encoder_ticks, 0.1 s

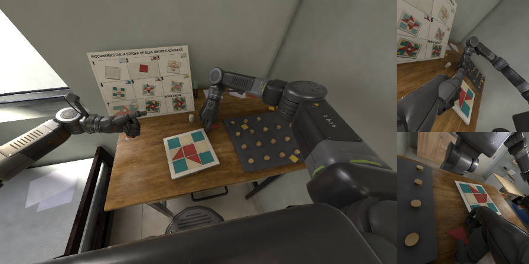R joints 82 26 -94 61 122 -94 -107, 467 -149 982, -4 -5 -100, -79 61 0, 25, tips 16 20 106, 16 74 108, 7 44 74, -10 40 66, -21 39 59. L joints 60 59 -70 95 150 -63 5, 372 134 1109, -71 -69 -17, -71 68 20, 0, tips 54 -100 78, 23 -47 56, 6 -37 54, -12 -35 50, -28 -38 62. Torso joints 391. Base. Head -10 52. Camera 67 -12 1476, 60 -11 -79, -17 -98 0
2986,2345,974,2746,3434,973,828,25,16,20,106,16,74,108,7,44,74,-10,40,66,-21,39,59,2726,2720,1249,3131,3756,1326,2105,0,54,-100,78,23,-47,56,6,-37,54,-12,-35,50,-28,-38,62,391,0,0,2048,1933,2640

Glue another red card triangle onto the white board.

2978,2346,974,2747,3428,980,824,25,16,19,106,16,74,108,7,44,74,-10,40,66,-22,39,59,2726,2721,1249,3132,3756,1327,2105,0,54,-100,78,23,-49,55,5,-41,54,-13,-37,47,-29,-40,60,391,0,0,2048,1934,2638
